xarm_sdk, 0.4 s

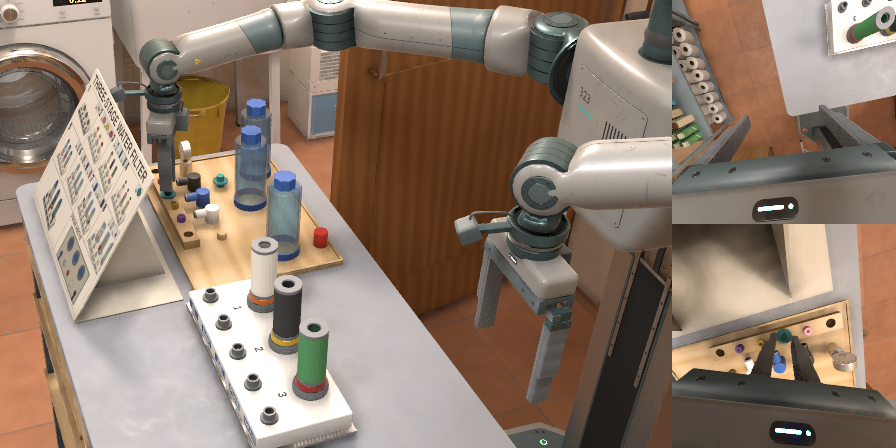R 725 -531 61, 0 0 -100, -35 -94 0, 27. L 467 352 307, 0 0 -100, 0 -100 0, 128. Base. Camera 1021 1113 1110, -31 -76 -57, -94 34 6
right.set_servo_cartesian([724.8, -531.1, 61.0, -179.9, 0.2, -20.6])
right.set_gripper_position(178)
left.set_servo_cartesian([467.5, 352.3, 306.9, 180.0, 0.1, 0.0])
left.set_gripper_position(850)
base.move(0.0, 0.0, 0.0)

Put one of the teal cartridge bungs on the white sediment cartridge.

right.set_servo_cartesian([724.0, -531.5, 42.2, -179.9, 0.2, -20.6])
left.set_servo_cartesian([467.5, 352.2, 306.9, 180.0, 0.0, 0.0])
base.move(0.0, -0.1, 0.0)
